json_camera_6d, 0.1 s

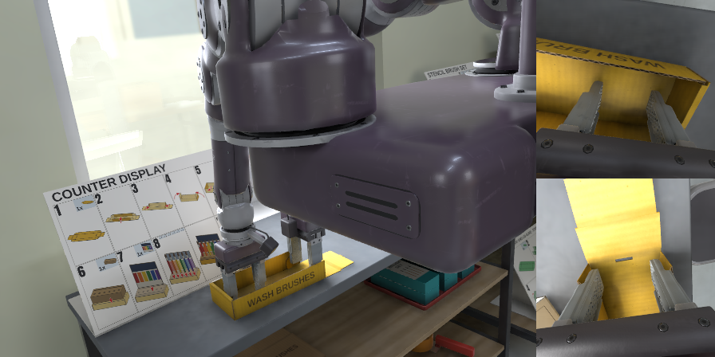R 83 187 1001, 10 95 30, 56 19 -81, 60. L -44 238 928, 11 95 29, -82 25 -51, 56. Base. Camera 502, -11 -95 -29
{"right": {"position": [0.083, 0.187, 1.001], "rotation": [0.825, -0.248, 0.507, 0.555, 0.192, -0.809], "gripper": 0.060}, "left": {"position": [-0.044, 0.238, 0.928], "rotation": [0.556, 0.184, -0.810, -0.824, 0.247, -0.509], "gripper": 0.056}, "base": [0.000, 0.000, 0.000]}

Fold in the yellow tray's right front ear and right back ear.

{"right": {"position": [0.090, 0.185, 1.005], "rotation": [0.825, -0.248, 0.508, 0.555, 0.192, -0.809], "gripper": 0.050}, "left": {"position": [-0.043, 0.242, 0.928], "rotation": [0.557, 0.185, -0.810, -0.824, 0.245, -0.511], "gripper": 0.056}, "base": [0.000, 0.000, 0.000]}
